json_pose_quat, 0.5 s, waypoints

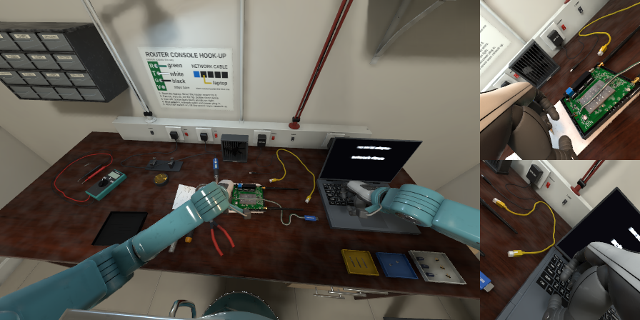R 448 -345 833, 0 0 -100, 100 0 0, 14, tips 17 27 107, 17 68 107, 6 44 74. L 437 65 819, 0 0 -100, -100 2 0, 17, tips 17 -25 106, 17 -70 107, 6 -44 74. Base. Head 3 47. Camera 155 3 1342, 69 4 -73, 6 -100 0
{"right": {"position": [0.448, -0.345, 0.833], "rotation": [0.001, 0.707, 0.707, 0.000], "gripper": 0.014, "thumb": [0.017, 0.027, 0.107], "index": [0.017, 0.068, 0.107], "middle": [0.006, 0.044, 0.074]}, "left": {"position": [0.437, 0.065, 0.819], "rotation": [0.001, -0.699, 0.715, 0.000], "gripper": 0.017, "thumb": [0.017, -0.025, 0.106], "index": [0.017, -0.070, 0.107], "middle": [0.006, -0.044, 0.074]}, "base": [0.000, 0.000, 0.000], "head": [0.060, 0.815]}

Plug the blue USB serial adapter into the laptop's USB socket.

{"right": {"position": [0.448, -0.344, 0.833], "thumb": [0.017, 0.027, 0.106], "index": [0.017, 0.068, 0.108], "middle": [0.007, 0.044, 0.074]}, "base": [-0.006, -0.039, -0.001], "head": [0.058, 0.815]}
